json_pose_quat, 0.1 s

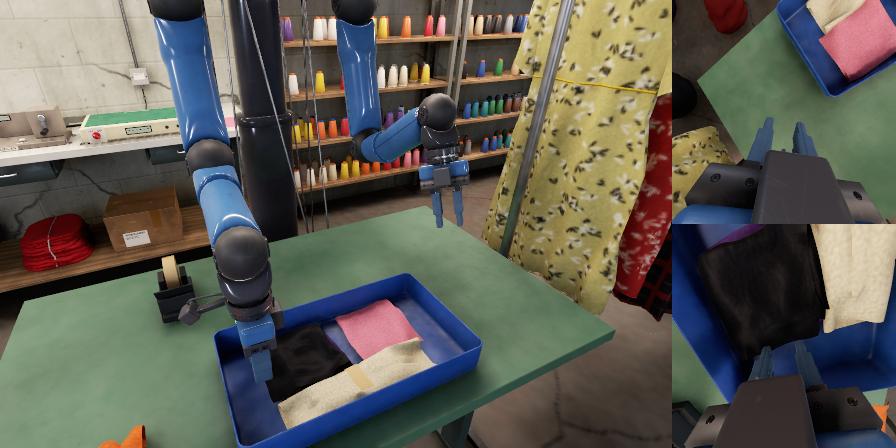R 620 -233 38, 2 0 -100, 100 -3 2, 33. L 540 212 169, 37 0 -93, -66 -70 -26, 30. Base. Camera 1065 -293 548, -79 36 -49, 42 91 -1
{"right": {"position": [0.620, -0.233, 0.038], "rotation": [0.005, 0.718, 0.696, 0.009], "gripper": 0.033}, "left": {"position": [0.540, 0.212, 0.169], "rotation": [0.072, -0.907, 0.378, -0.174], "gripper": 0.030}, "base": [0.000, 0.000, 0.000]}

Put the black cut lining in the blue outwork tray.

{"right": {"position": [0.621, -0.231, 0.029], "rotation": [0.004, 0.709, 0.705, 0.003]}}
